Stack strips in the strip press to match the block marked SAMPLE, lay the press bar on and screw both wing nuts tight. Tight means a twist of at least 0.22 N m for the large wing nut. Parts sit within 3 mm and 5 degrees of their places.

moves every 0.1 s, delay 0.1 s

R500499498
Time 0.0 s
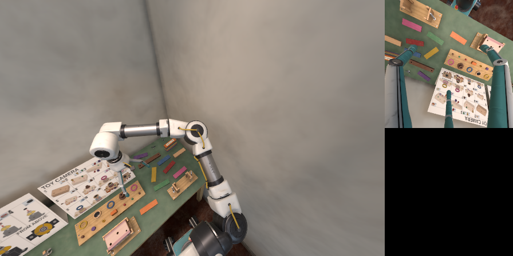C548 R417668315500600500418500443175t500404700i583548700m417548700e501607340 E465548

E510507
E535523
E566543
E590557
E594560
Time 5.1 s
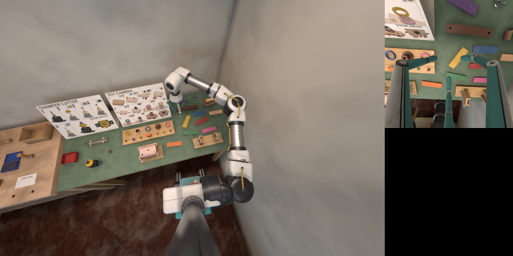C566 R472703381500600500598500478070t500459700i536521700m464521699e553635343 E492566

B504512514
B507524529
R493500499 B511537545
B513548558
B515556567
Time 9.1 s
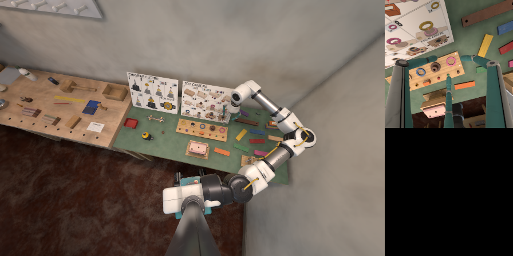C566 R565706363500600501542501409070t500458700i536521700m464521699e625641301 E492566

R575502484500521500500
R574501485500521500500
R574501484500521499500
R574501485500521499500
R574501484500521499500
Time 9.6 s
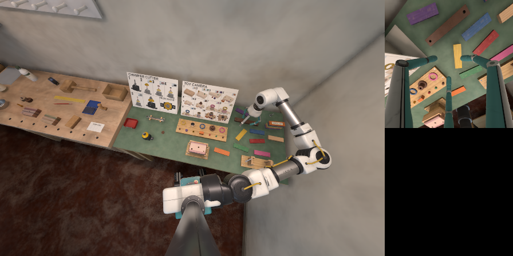C566 R598707357499600500512500401070t500458700i536521700m464521699e636645279 E492566

R575501484500521499500
R574503484500519499500
R573508485500516499500
R567520486500510500500
R560535487
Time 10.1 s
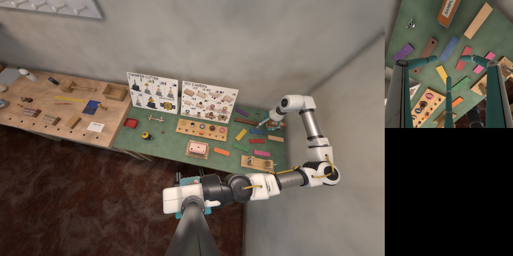C566 R631710351499600500483500401070t500458700i536521700m464521699e640647263 E492566

R544550490
R528557493
R513552496
R504541497
R499525498
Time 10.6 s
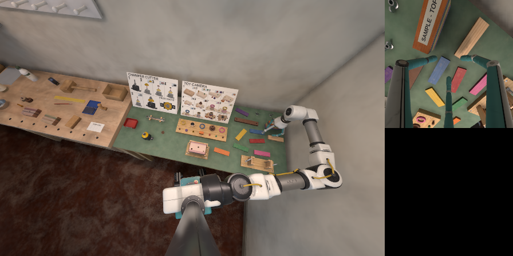C566 R647732347499600499481499402070t500458700i536521700m464521699e640648258 E492566

R498512499
R498503500
hold
hold
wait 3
R498498499
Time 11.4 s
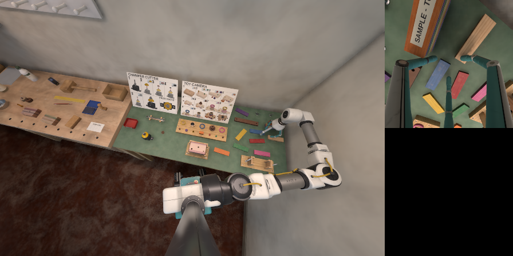C566 R647737348499600500481500402070t500458700i536521700m464521699e640648259 E492566

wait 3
R492498500
R483498502
R473498505500500499500
R467499506
R467499506
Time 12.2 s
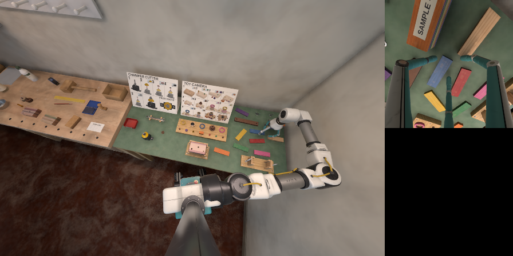C566 R643737348500600500481500402070t500458700i536521700m464521699e640648260 E492566

R472499504
R481499502
R489499501
hold
hold
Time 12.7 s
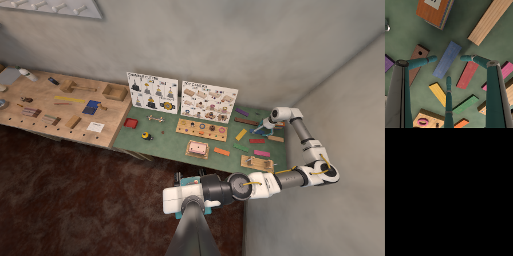C566 R632737351501600500481500402070t500458700i536521700m464521699e640648263 E492566

hold
hold
R501502499
R503506499t500503500i498498500m502499500
R503511499t500509500i493496500m507496500
R501513499t500512500i489494500m510494500
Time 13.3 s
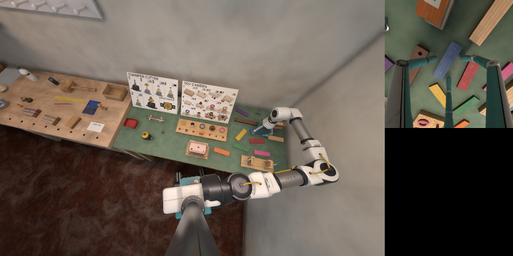C566 R632738351500600500481500402068t500460700i535520700m465520699e640648263 E492566

R499512498t500513500i489494500m510494500
R499508499t500512500i489494500m510494500
Rt500502499i499499499m501499499
R499503498500500501500t500506498i494495498m505496498
Rt500508497i491494497m508494497
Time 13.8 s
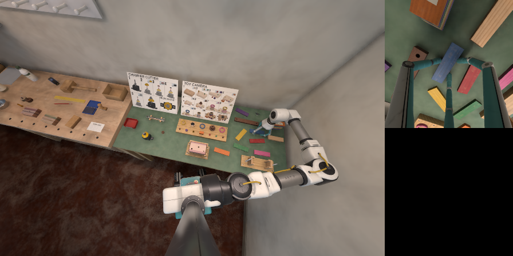C566 R633742351500600500481500402046t500471700i525516699m475516699e640649264 E492566

hold
Rm506495499
Ri496494499m503495499
R499500498
R499499498
R499498499m502494499
R499496499
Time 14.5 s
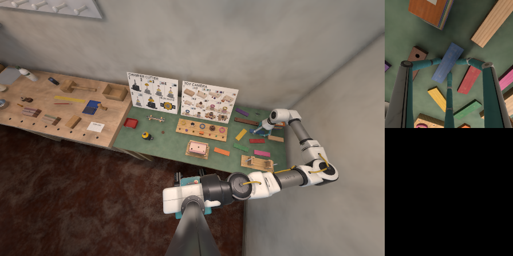C566 R633742351500600501481500402041t500471699i521515698m479515698e640649264 E492566

R499489499
R499479498i498493499m502493499
R499461498
R499446495
R499435487
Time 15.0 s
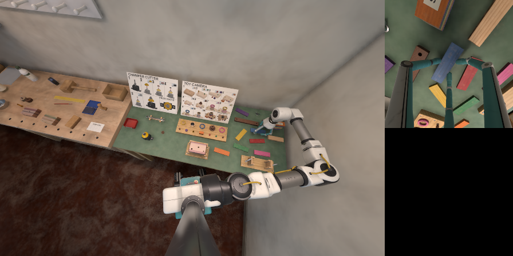C566 R633738351499600500481500402041t500471699i521514698m478514698e640648262 E492566

R499434474
R499445457e503500463
R499459442500501500500i499493499m501493499e502505448
R499476431
R499488426500501500500
